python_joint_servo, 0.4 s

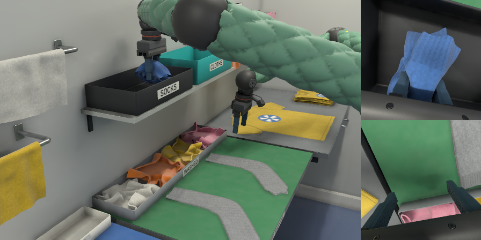R joints 96 57 -109 116 81 -73 60, 708 -284 102, 9 0 -100, 0 100 0, 90. L joints 116 29 -109 83 112 -86 49, 883 114 395, 1 0 -100, 0 100 0, 31. Torso joints 651. Base. Camera 206 1148 684, 46 -82 -34, -88 -48 -1
right.servo_j([1.674, 0.991, -1.907, 2.017, 1.421, -1.272, 1.050])
right.gripper.move(0.090)
left.servo_j([2.018, 0.508, -1.904, 1.447, 1.956, -1.504, 0.862])
left.gripper.move(0.031)
torso.move(0.651)
base.move(0.000, 0.000, 0.000)

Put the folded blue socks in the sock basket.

right.servo_j([1.676, 0.992, -1.906, 2.018, 1.423, -1.273, 1.049])
left.servo_j([1.996, 0.510, -1.924, 1.464, 1.945, -1.470, 0.869])
left.gripper.move(0.030)
torso.move(0.650)
